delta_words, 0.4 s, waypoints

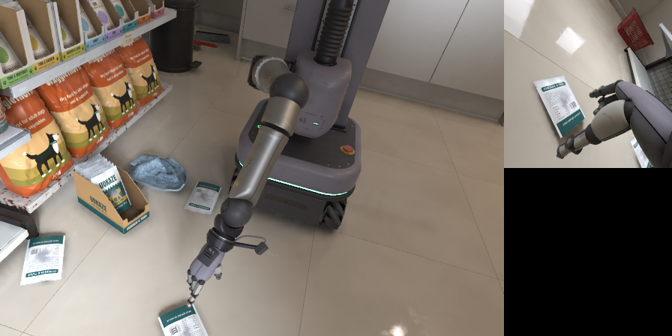R 2 716 479, 0 100 0, -60 0 -80, 61, tips 13 -11 103, 13 89 104, 5 36 63, -9 34 55. Camera 829, 9 59 80, 99 -16 0

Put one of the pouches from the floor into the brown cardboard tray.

R down 39 open 1t500500500i500500500m500500500r500500500
